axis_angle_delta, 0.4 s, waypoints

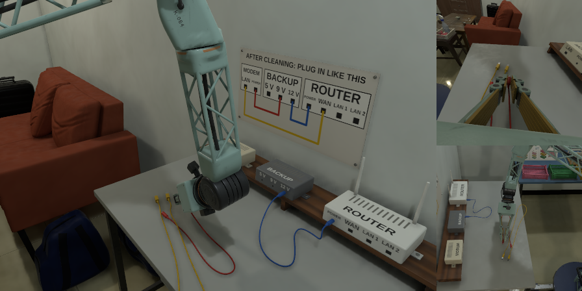R 698 -136 67, 15 79 -59, 98 -18 0, 11. Base. Camera 246 -870 672, 57 70 -44, 78 -63 1

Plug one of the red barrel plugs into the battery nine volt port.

position: 5.4 -5.0 3.9; rotation: 0.01 0.00 -1.00 27.9; gripper: 0.0
base: 0.0 0.0 0.0
